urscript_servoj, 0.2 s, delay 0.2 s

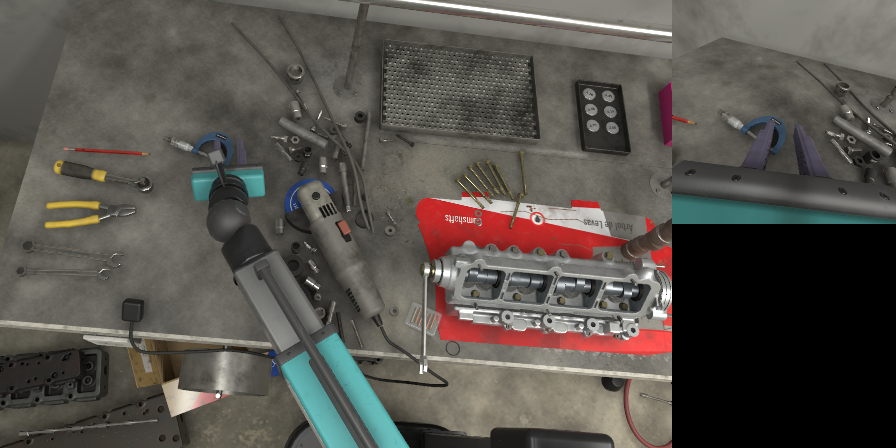R joints 55 81 129 143 34 47, 465 -740 945, 16 -81 -56, -98 -19 0, 34. Torso joints 673. Camera 306 -217 1941, -7 -35 -93, -99 -7 10
servoj([0.9522, 1.4203, 0.129, 2.4881, 0.5916, 0.8156])
rq_move(187)
set_torso([0.673])

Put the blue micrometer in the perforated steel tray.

servoj([0.9591, 1.3852, 0.143, 2.4617, 0.5593, 0.8457])
